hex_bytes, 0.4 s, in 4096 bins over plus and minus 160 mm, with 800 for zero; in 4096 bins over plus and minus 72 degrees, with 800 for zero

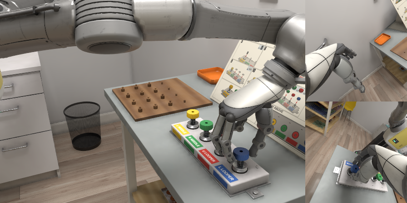R 158 337 497, 0 100 1, -99 0 -12, 30, tips 15 27 134, 26 74 136, 7 74 135, -11 43 71. L -96 135 1250, 0 100 0, -97 0 -24, 104, tips 9 10 133, 25 -112 135, 6 -113 135, -11 -113 131. Base. Camera 1222, -2 41 91, 100 4 0

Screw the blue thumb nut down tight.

8008008007FE7FD80EC7B80F83F8008017AB8008007CE801800800800800800800800800800000800800800800800800800800800800800800800800800
